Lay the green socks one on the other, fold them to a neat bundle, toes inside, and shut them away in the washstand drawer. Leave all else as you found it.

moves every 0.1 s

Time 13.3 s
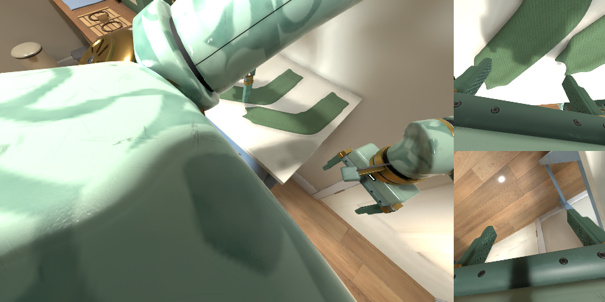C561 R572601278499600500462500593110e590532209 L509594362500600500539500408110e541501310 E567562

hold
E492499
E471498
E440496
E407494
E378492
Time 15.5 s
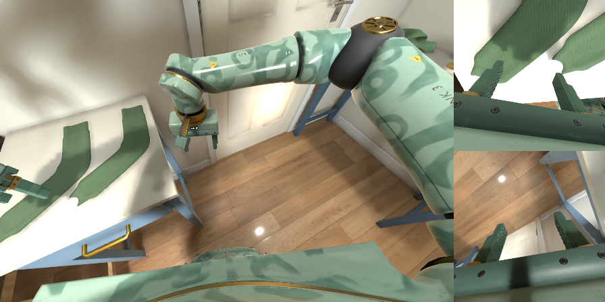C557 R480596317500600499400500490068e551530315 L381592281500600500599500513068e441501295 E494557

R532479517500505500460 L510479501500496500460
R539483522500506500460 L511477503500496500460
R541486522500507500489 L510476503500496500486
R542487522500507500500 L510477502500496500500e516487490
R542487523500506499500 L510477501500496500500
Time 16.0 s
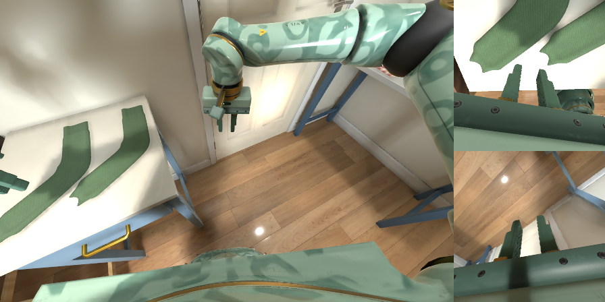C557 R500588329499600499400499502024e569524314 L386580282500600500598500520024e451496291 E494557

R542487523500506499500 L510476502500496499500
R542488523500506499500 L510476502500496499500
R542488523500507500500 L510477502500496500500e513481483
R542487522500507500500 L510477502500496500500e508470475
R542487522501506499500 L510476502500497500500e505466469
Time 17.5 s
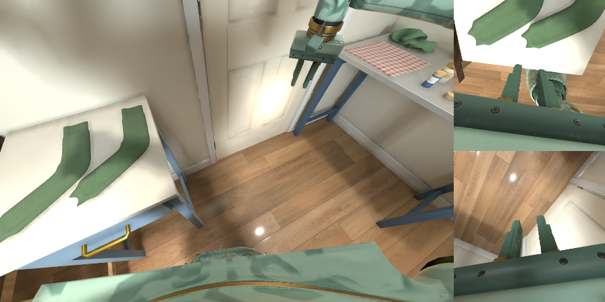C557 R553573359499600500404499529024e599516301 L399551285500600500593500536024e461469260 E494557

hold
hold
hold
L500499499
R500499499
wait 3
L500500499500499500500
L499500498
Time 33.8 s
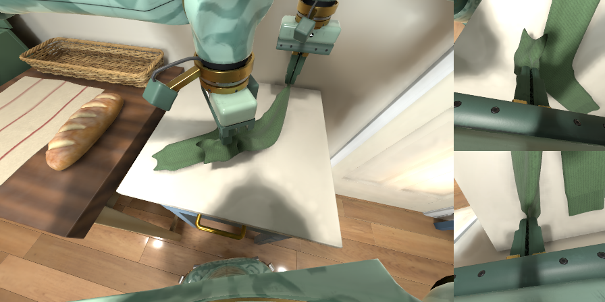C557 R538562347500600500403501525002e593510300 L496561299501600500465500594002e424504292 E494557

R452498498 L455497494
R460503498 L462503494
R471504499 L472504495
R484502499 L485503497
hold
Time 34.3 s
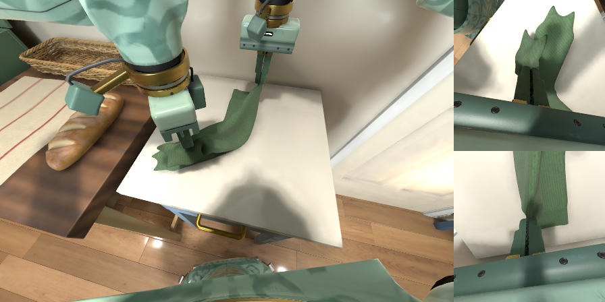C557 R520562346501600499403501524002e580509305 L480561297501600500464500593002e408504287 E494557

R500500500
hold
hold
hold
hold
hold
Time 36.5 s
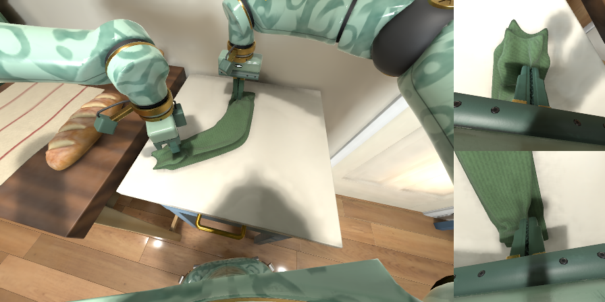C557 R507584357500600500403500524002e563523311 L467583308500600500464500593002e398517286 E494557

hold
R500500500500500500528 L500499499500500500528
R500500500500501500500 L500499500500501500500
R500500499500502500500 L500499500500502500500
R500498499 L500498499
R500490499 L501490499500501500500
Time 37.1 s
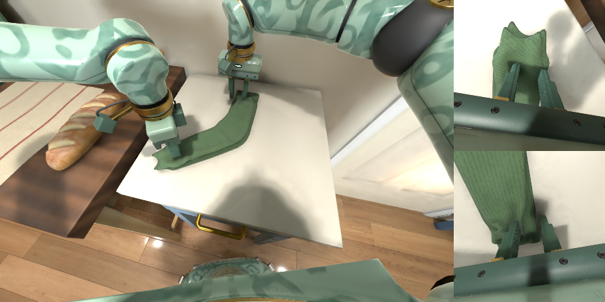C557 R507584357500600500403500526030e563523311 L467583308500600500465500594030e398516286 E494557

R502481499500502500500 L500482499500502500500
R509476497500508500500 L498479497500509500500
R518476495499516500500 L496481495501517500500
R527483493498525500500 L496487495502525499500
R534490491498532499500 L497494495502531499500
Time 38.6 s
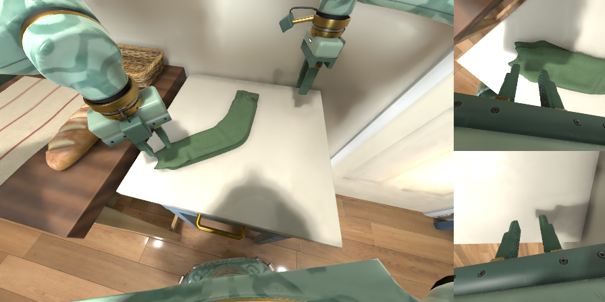C557 R552568347498600491514509599030e601517298 L461573301508600504589491545030e388510276 E494557

R512497496499511499500 L498499497500512500500
hold
R500500499500500500500
R500500499
hold
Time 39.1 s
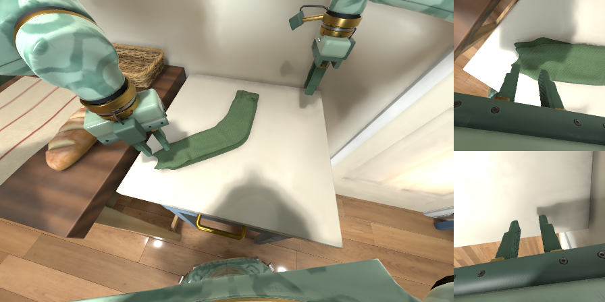C557 R555568346497600491524510597030e604517296 L461573301509600503593491535030e388510276 E494557

L500501500500500500520
L498508500500501500500
L497516500500502500500
L497521500500503500500
L498521500500503500500
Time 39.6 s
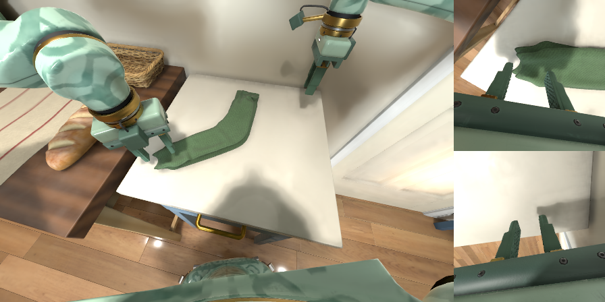C557 R555568346497600491524510597030e604517296 L460579301508600503594491533050e387513277 E494557

L499516500
L499510500
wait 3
L500501499
hold
hold
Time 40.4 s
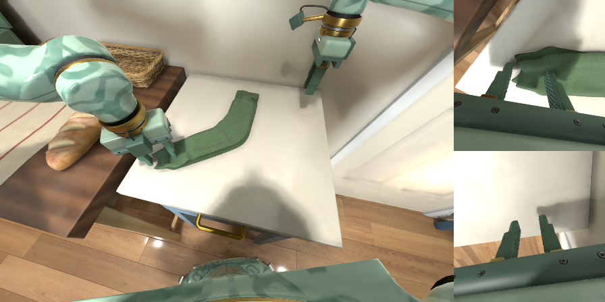C557 R555568346497600491524510597030e604517296 L459584301508600503594491532050e387516277 E494557

L500502499
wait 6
L500501499500499500460
L500501499500498500460
R500499500 L501501500500498499460
L500502499500499499494
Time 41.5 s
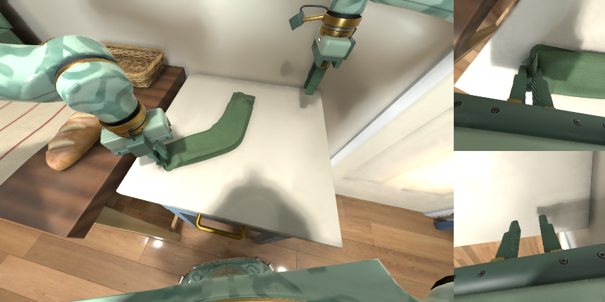C557 R555568346497600491524510597030e604517296 L459584302508600503594491533009e387516278 E494557

L499502499500499500500
L500501499500498501500
L502495500499499502500
L505489502499499503500
L511481506498498505490
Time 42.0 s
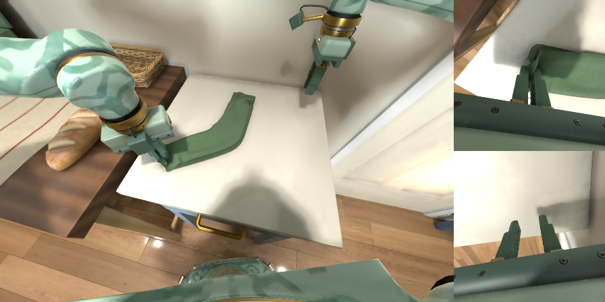C557 R555568346498600491524510597030e604517296 L460582302507600503593493535006e389514278 E494557

L517475509497497507500
L523474513497494508500
L527477516497491509500
L529483518495490510500
L530490518494490511500
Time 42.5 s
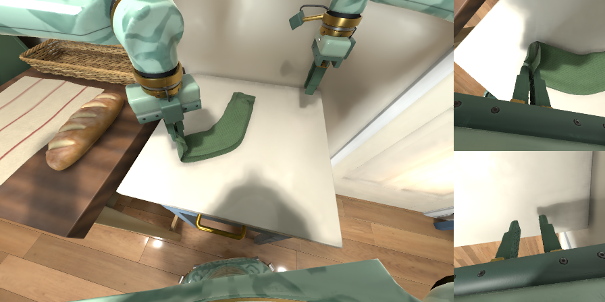C557 R555568346498600491524510597030e604517296 L473570309492600495588510546005e410504288 E494557

L529499517494490512500
L529505517494490512500
L527510516493491511500
L525514516493492510500
L523516515494492509500
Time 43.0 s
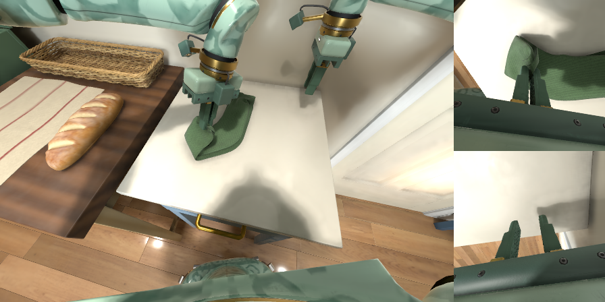C557 R555568346498600491524510597030e604517296 L487573318474594479575534557005e440506295 E494557

L521515513496493507500
L517513510497494505500
L512510507498496503500
L506506504
hold
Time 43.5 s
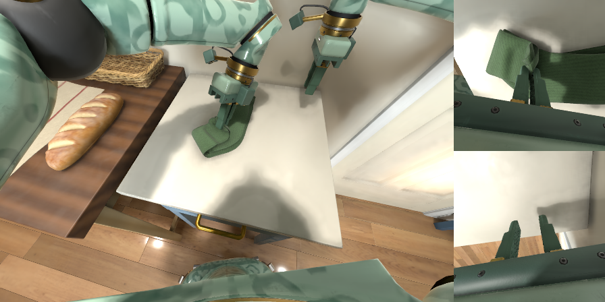C557 R555568346497600491524510597030e604517296 L496579322468590471566543561005e457514295 E494557

hold
hold
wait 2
L499500500
L499500500500499501500
hold
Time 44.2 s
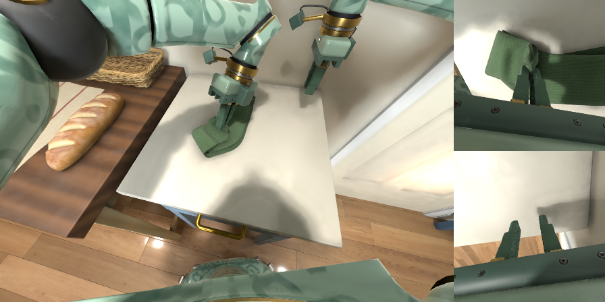C557 R555568346497600491524510597030e604517296 L495580323468590471566543561005e457514295 E494557

hold
L500499500500500500517
L500499500500499500500
hold
L500500500502498500500
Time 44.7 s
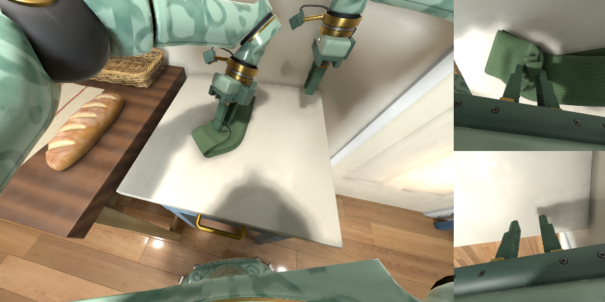C557 R555568346497600491524510597030e604517296 L495580323468590470565544562022e458514295 E494557

L504500503505500495500
L509500507509501490500
L515499513514502484500
L520494518517501481500
L516478515512500486500
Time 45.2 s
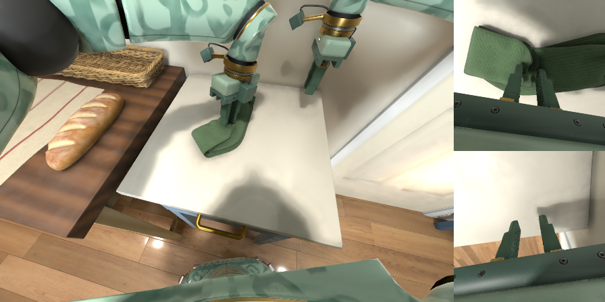C557 R555568346497600491524510597030e604517296 L501579328487598488572517567022e448513297 E494557

L506463508506500494500
L481461494
L457466480
L443470473
L440471471
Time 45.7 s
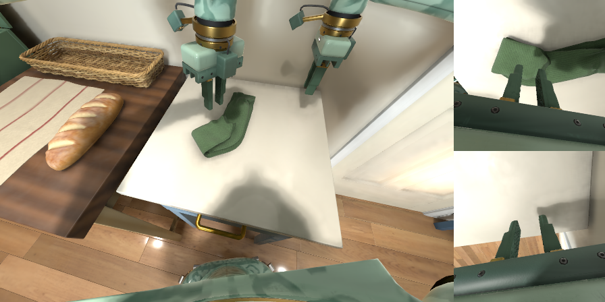C557 R555568346497600490524510597030e604517296 L489561324493600495573509568022e430501292 E494557

L440477470500498500500
R498500500 L438483470503495501500
R488501503 L436488470505493502500
R477502506500501500500 L436491470506492502500
R464504510e472505518 L436494471507491502500
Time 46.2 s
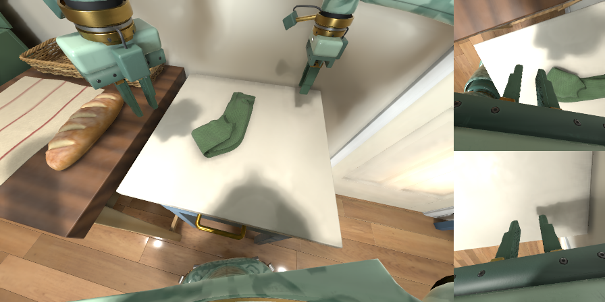C557 R550569347497599490524510597030e600517299 L456553310492600502567503574022e396495275 E494557

R456506514500502500500e464508521 L436494471507491502500
R451507515 L436493470507491502500
R450507515 L435493470507491502500e452529445
R450506515501501500500 L435493470507491503500e456542447
R452506515501502500500 L437494472507491503500e465545447
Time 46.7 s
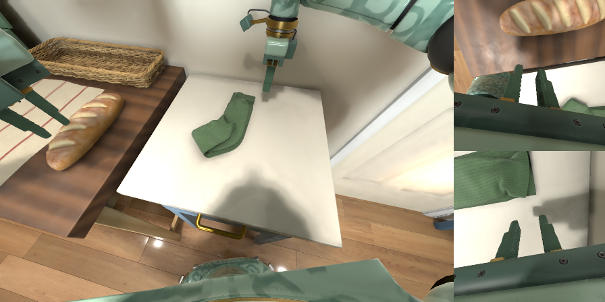C557 R525572355497599490526511596030e578521309 L423549296489598516554493584022e370507246 E494557

R460506512501502500500 L448495476506492502500e477538454
R470504509 L461496481504494502500e486530466
R484501505 L479497489502496502500
hold
L499500499
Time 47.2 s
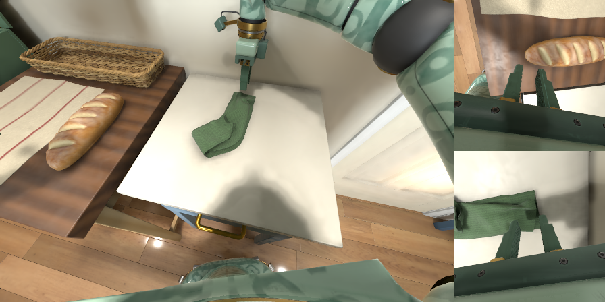C557 R512574359497599490528510595030e563522311 L405547288486597522546487588022e363520231 E494557

hold
R500500499500500500520
R500508499500502500500
R500516497500504500500
R500521497501504500500
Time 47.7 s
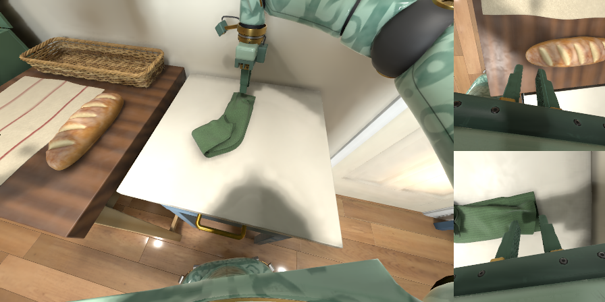C557 R512578359497599490531510595030e564524311 L405548288485597521546488588022e363520231 E494557

R499521497
R499516498500501500500
R500510498
R500504499
hold
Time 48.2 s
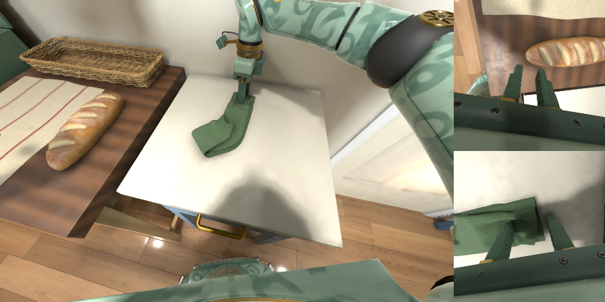C557 R512584358497600491533510594050e565528312 L405548288485597521546488588022e363520231 E494557

hold
R501502499499501500460
R501502499499502500460
R501502500500502500461
hold
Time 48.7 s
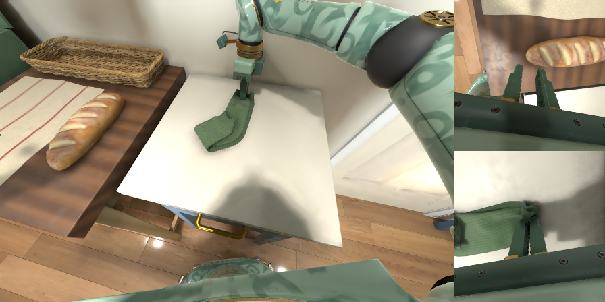C557 R512584358496600491535510593005e565528312 L405548288485597521546488588022e363520231 E494557

R501503500500502500500
R500502500
R499497498501501499500
R497490495503500498500
R494480490504501498500
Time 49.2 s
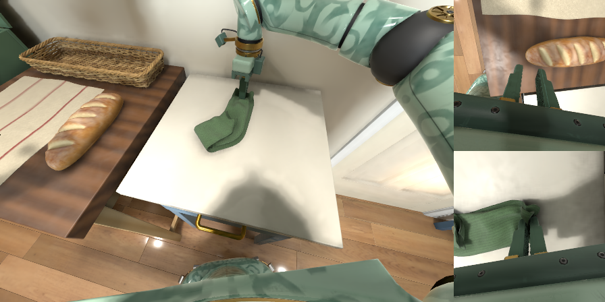C557 R511582357498600493536507593005e566527312 L405548288485597521546488588022e363520231 E494557

R491473486505502498500
R488472480506505498500
R484473475507507497500
R482477471508509496500
R480482468509511495500
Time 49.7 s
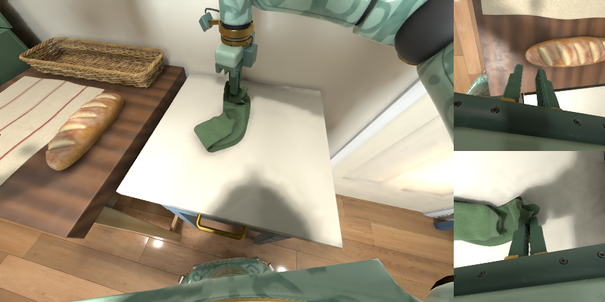C557 R503569345504600506547493588005e567518310 L405548288485597521546488588022e363520231 E494557

R479489467510511494500
R478495466510511494500
R479503467510511493500
R480508468510511492500
R481512470509510492500
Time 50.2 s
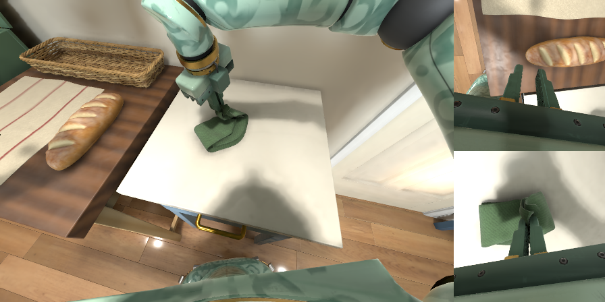C557 R492569328519596522561470574005e556513309 L405548288485597521546488588022e363520231 E494557

R482513472508509493500
R484514475507508495500
R486514477505507496500
R489512481504506496500
R492508487503505497500
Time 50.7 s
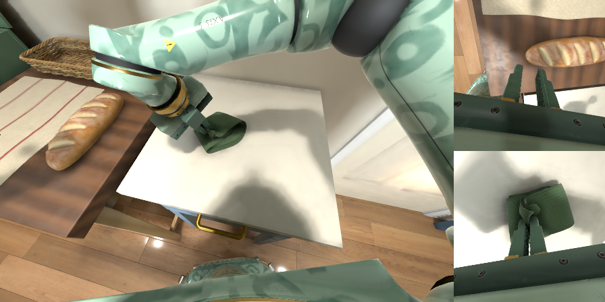C557 R485576316532590529566457562005e540514307 L405548288485597521546488588022e363520231 E494557

R496504493
R499501497e498506501
R500500499e500504501
hold
hold
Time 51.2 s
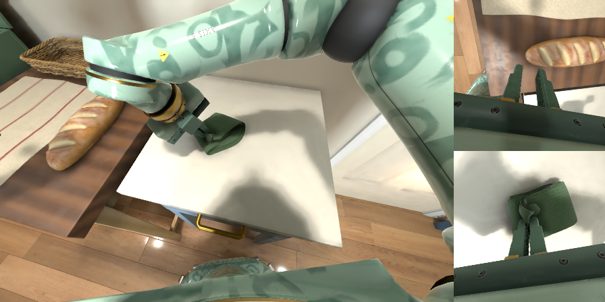C557 R484577315532590529567457561005e538515307 L405548288485597521546488588022e363520231 E494557

R500500500500500500540
R500500500500499499540
R501499499500498499537
R501499499499498500500
R500501500497500503500
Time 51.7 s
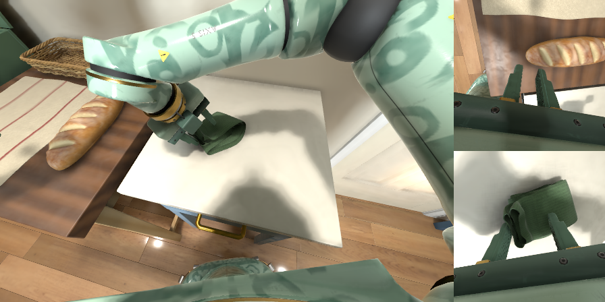C557 R484577315532590528565457563057e538515307 L405548288485597521546488588022e363520231 E494557

R500503500494501507500
R500504500491501510500
R500505500489501513500
R500505500489501513500
R500506500490501512500
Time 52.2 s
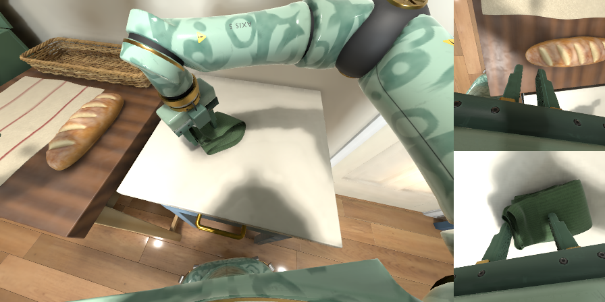C557 R484580315514598512573482566057e548523311 L405548288485597521546488588022e363520231 E494557

R500507499493501508500
R500508499
R500507500
R500506500
hold
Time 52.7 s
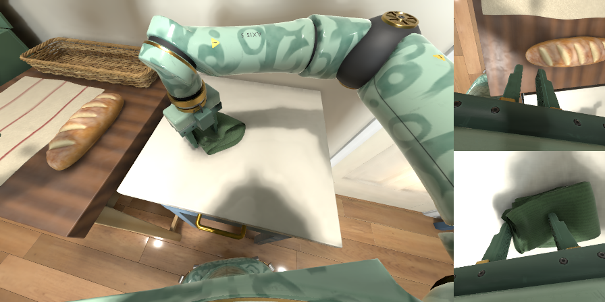C557 R484583315509599507574488566057e552528312 L405548288485597521546488588022e363520231 E494557

hold
hold
R500501499500500500460
R500501499500501500460
R500501499500501500460
R500501499500501500491
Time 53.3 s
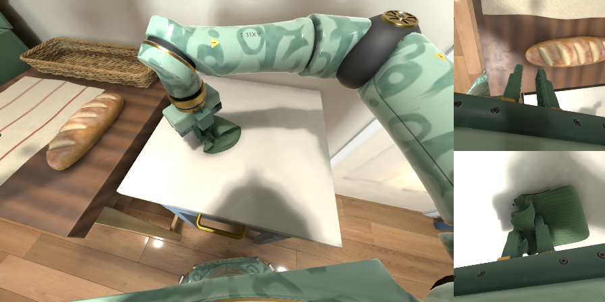C557 R484583316509599508575488565014e552528312 L405548288485597521546488588022e363520231 E494557

R500502499500502500493
R500503499500502501494
R500503500500502501494
R500501500500501500495
R500495500499500500495
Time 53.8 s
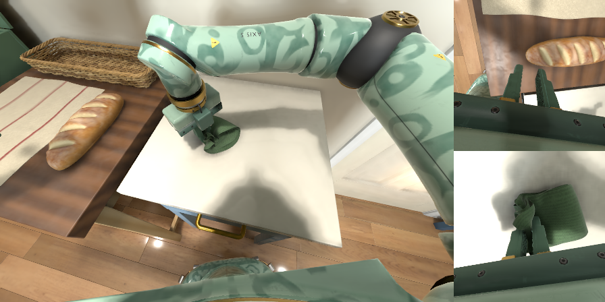C557 R484582316509599508577488563010e552528312 L405548288485597521546488588022e362520231 E494557

R501487501499498500495
R503477503500497500500
R506468506500497500500
R510461509
R514457513e511476496
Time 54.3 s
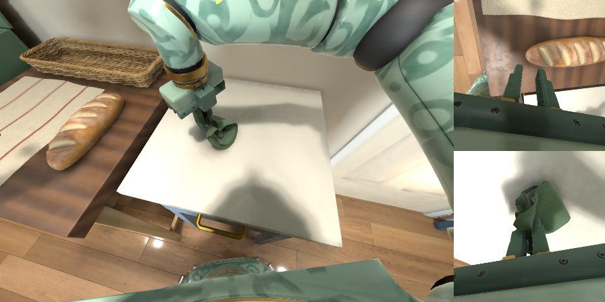C557 R486572317509599508574488566010e554519311 L405548288485597521546488588022e363520231 E494557

R519457514e515476495
R524460514500502500500e519476494
R533470511500508500500e526481494
R541480509500513500500
R546486508499515500500
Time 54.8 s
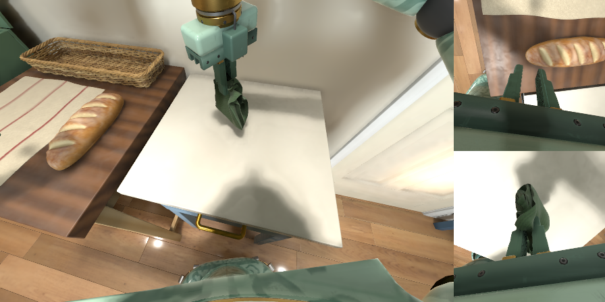C557 R501552325509599507580489559010e567509308 L405548288485597521546488588022e363520231 E494557

R548488507499516500500
R548489507500516500500
R548488507500516500500
R548488507499516499500
R547488507499516499500
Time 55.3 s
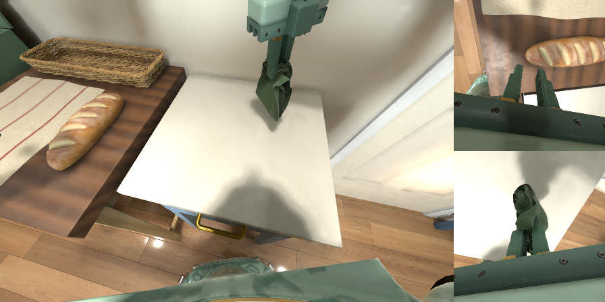C557 R526546329510599503593490535010e587506302 L405548288485597521546488588022e362520231 E494557

R547489507500516500500
R546489507500515500500
R540491506500513500500
R529493505500510499500
R516496502500506499500
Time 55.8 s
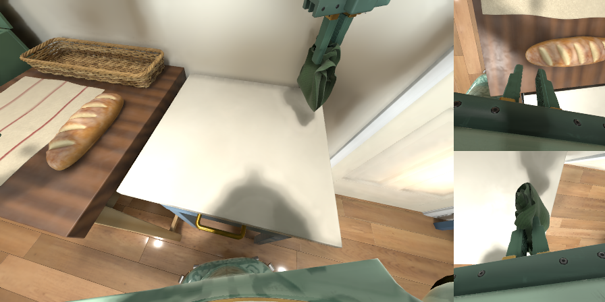C557 R547541332510600501599490512010e601505294 L405548288485597521546488588022e362520231 E494557

hold
hold
hold
hold
hold
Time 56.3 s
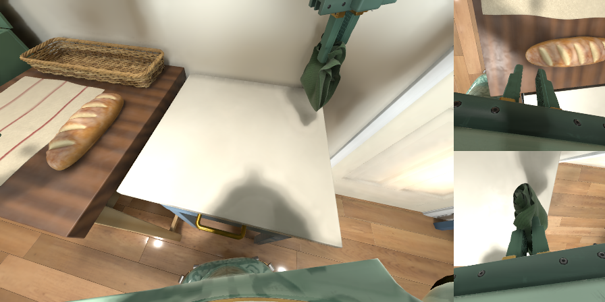C557 R548541333510599500599490510009e601504293 L405548288485597521546488588022e363520231 E494557

R500499500500501500500
hold
hold
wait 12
B499501500
B495503498
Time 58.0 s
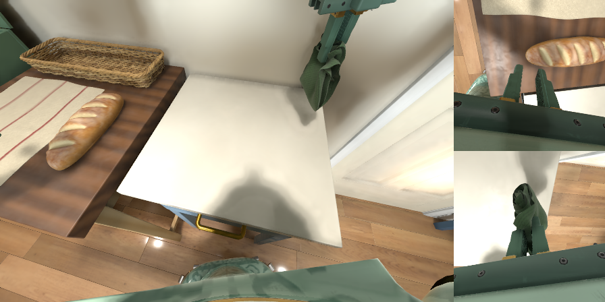C557 R548541333510599500599490510009e601504293 L405548288485597521546488588022e362520231 E494557

B489507495
B483511491
B477515488
B471518486
B465522483
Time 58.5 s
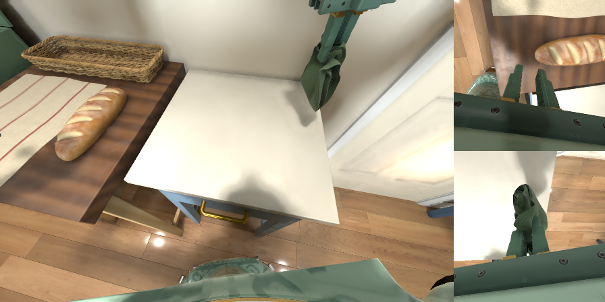C557 R548541333510599500599490510009e601504293 L405548288485597521546488588022e362520231 E494557

B460525480
B456528478
B452531477
B450533475
B447534474
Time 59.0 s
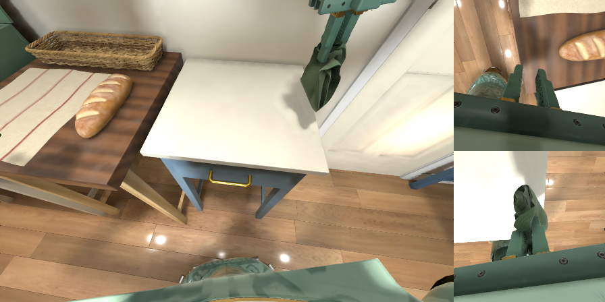C557 R548541333510599500599490510009e601504293 L405548288485597521546488588022e363520231 E494557

B445535473
B445536473
B445536472
B445536473
B446535473
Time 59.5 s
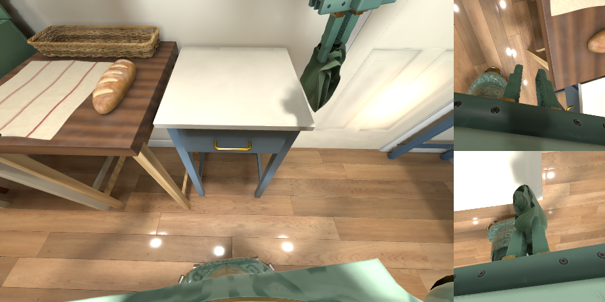C557 R548541333510599500599490510009e601504293 L405548288485597521546488588022e362520231 E494557

B449534474
B452531476
B455529478
B459526480
R500499499 B463523482
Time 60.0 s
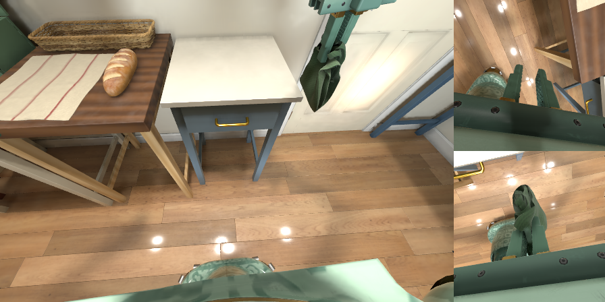C557 R548541333510599500599490510009e601505293 L405548288485597521546488588022e363520231 E494557

B468520485
B475517487
B481513490
B487508493
B493504497
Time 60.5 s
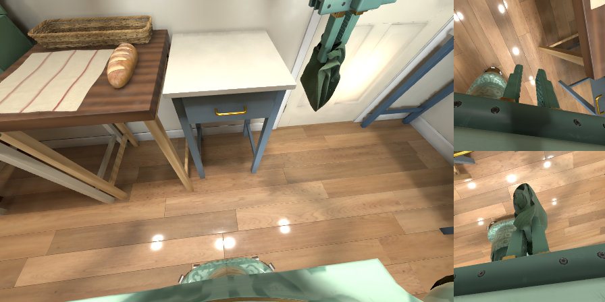C557 R549541333510599500599490510009e601504293 L405548288485597521546488588022e363520231 E494557

hold
hold
hold
hold
hold
